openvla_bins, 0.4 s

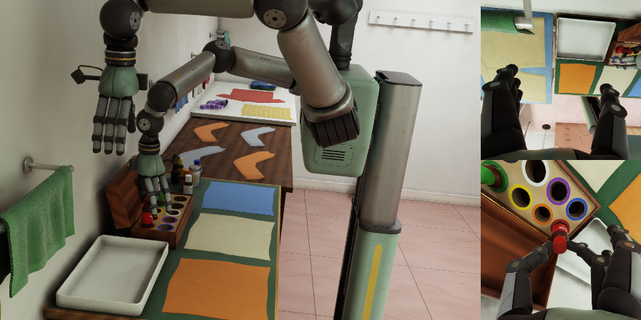R -266 116 1432, -9 95 31, 64 29 -71, 17, tips 0 -20 144, 23 78 145, 0 15 146, -23 78 145. L -247 -51 1030, -8 94 33, 9 -32 94, 126, tips 0 76 145, 23 -74 147, 0 -74 147, -23 -74 147. Base. Camera 733, 8 -94 -33

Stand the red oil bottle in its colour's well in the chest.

127 137 130 128 128 128 4 128 128 128 128 128 128 128 129 129 128 128 128 128 128 128 128 128 128 255 128 128 128 128 128 128 128 128 128 128 128 128 128 128 128
